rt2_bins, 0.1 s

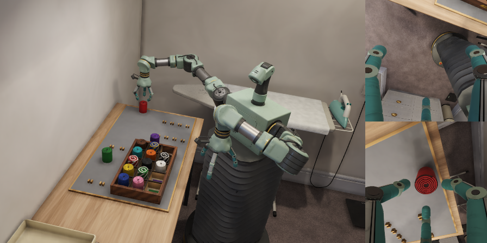R 202 -754 921, 0 0 -100, -99 14 0, 63, tips 0 -40 146, 34 20 147, -34 20 146. L 421 163 1127, 0 0 -100, 0 -100 0, 142, tips 0 82 147, 71 -41 147, -71 -41 147. Base. Camera 1242 891 2014, -54 -64 -54, -80 59 10

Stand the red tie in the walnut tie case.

0 128 128 128 128 128 128 141 128 128 128 128 128 128 128 128 128 128 128 128 128 128 128 0 128 128 128 128 128 128 128 128 128 128 128 128
